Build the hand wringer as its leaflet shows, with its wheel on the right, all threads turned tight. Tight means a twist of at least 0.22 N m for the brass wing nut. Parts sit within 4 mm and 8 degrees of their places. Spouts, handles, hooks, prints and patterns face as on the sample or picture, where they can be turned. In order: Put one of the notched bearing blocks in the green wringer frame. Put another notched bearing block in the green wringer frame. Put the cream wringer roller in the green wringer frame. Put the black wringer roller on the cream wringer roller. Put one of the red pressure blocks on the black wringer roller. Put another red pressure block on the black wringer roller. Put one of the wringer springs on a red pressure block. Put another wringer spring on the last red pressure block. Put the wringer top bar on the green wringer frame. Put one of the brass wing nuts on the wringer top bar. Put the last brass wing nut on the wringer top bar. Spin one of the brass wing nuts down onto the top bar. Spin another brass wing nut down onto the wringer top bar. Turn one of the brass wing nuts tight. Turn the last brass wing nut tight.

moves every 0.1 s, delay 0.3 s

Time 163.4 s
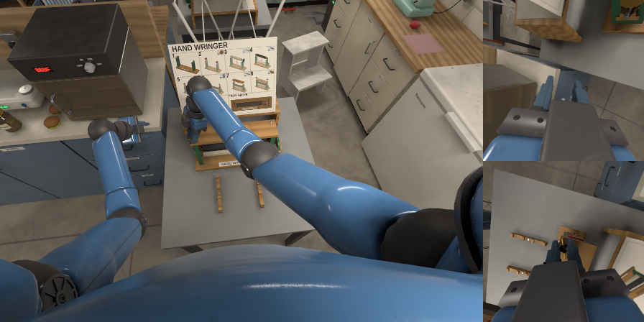C562 R453676370474595483446500584017e514616314 L404683385518579559516557419039e429640279 E493562

hold
hold
R500500499500508500500
R500501499500516500500
R500501499500519500500
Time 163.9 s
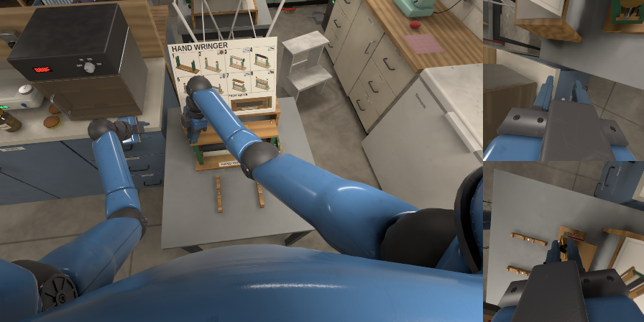C562 R454676369474595483446500584017e514616314 L404683385518579559516557419039e429640279 E493562

R500501500500519500500
R500501500500519500500
R500501500500518500500
R500501499500511500500
